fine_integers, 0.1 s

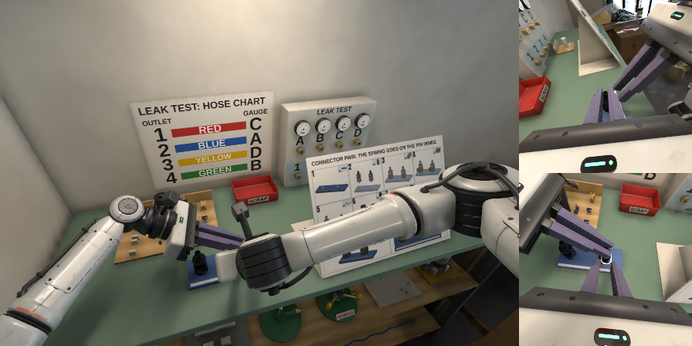R 511 -68 69, 61 3 -79, 4 -100 0, 24. L 549 -61 83, -6 -86 -51, -100 7 0, 12. Base. Camera 156 -20 557, 80 -19 -56, -23 -97 0
51062,-6766,6943,-29574,-506,-10096,2441,54855,-6060,8251,15275,-16413,8656,1210,0,0,0

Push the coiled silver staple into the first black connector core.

51180,-6851,7068,-29569,-508,-10114,1844,54857,-6049,8249,15270,-16414,8628,848,0,5,2
